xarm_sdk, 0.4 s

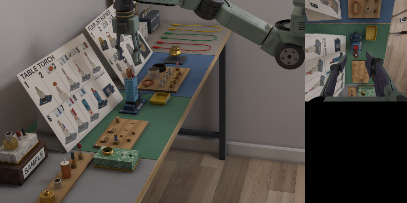R 770 286 213, 0 0 -100, -100 -6 0, 52. Base. Camera 14 1856 877, 35 -82 -44, -93 -37 -6
arm.set_servo_cartesian([769.7, 286.2, 213.3, 180.0, 0.0, -86.6])
arm.set_gripper_position(370)
base.move(0.0, 0.0, 0.0)

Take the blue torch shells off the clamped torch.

arm.set_servo_cartesian([770.4, 283.3, 146.6, 180.0, 0.0, -86.1])
base.move(-0.1, 0.0, 0.0)
